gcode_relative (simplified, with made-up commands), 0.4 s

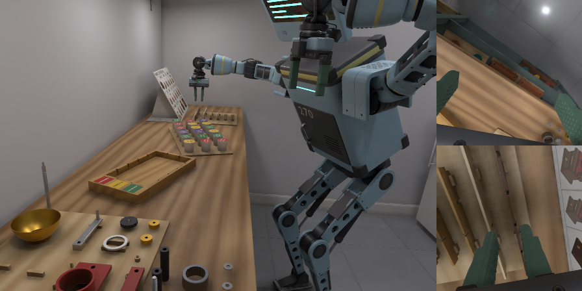R 377 -739 111, -2 -1 -100, 93 -37 -1, 26. L 385 311 327, 0 0 -100, 0 100 0, 110. Base. Camera 857 989 421, -32 -89 -31, -95 32 5

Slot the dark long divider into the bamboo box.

T1 G91 G1 X2.7 Y1.3 Z-24.0 A0.6 B-0.4 C0.0 S26.2
